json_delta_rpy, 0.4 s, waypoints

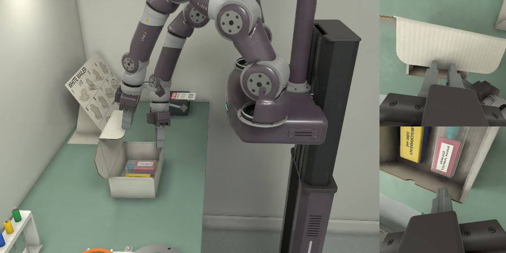R 383 -62 943, 0 35 -94, 43 -85 -31, 0. L 468 34 1081, 23 -8 -97, 0 -100 9, 21. Base. Camera 178 1079 1650, 7 -87 -48, -100 -7 -2

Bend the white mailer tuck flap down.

{"right": {"position": {"x": -0.1, "y": -0.6, "z": -3.4}, "rotation": {"roll": -0.2, "pitch": 0.0, "yaw": 0.0}, "grip": 0.01}, "left": {"position": {"x": 4.1, "y": 1.7, "z": 17.7}, "rotation": {"roll": 0.0, "pitch": 0.1, "yaw": -0.3}, "grip": 0.23}}
